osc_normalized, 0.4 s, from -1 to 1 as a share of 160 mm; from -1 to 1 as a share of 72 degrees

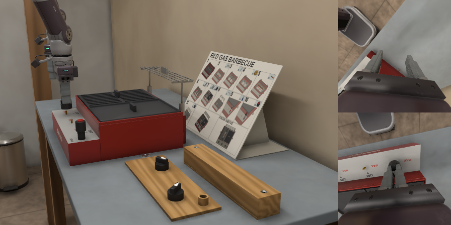R 382 162 125, 0 -1 -100, 0 100 -1, 11. L 396 379 178, -1 -1 -100, 82 57 -1, 64. Base. Camera 203 -1186 439, 37 89 -27, 92 -39 -2

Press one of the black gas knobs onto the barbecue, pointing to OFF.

[-0.007, 0.044, -0.029, 0.012, 0.000, -0.001, 0.99, 0.000, 0.000, 0.000, 0.000, 0.000, 0.000, -0.36, 0.000, 0.000, 0.000]
